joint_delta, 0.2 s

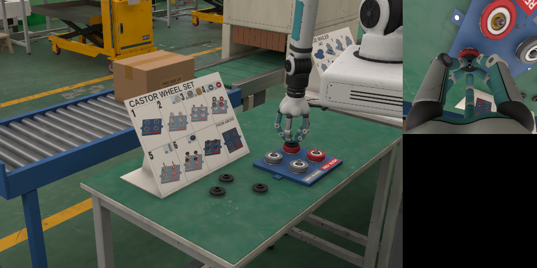R joints 44 54 121 2 5 -97, 337 -264 68, 0 0 -100, 62 79 0, 25, tips 0 -21 146, 20 -7 145, 12 17 145, -12 16 145, -19 -6 145. Torso joints 876. Base. Camera -46 1240 722, 40 -83 -39, -90 -44 1

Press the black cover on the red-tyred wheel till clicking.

R500506497500498500495t500504498i495502497m496495497r504495497l506502497 B500500500
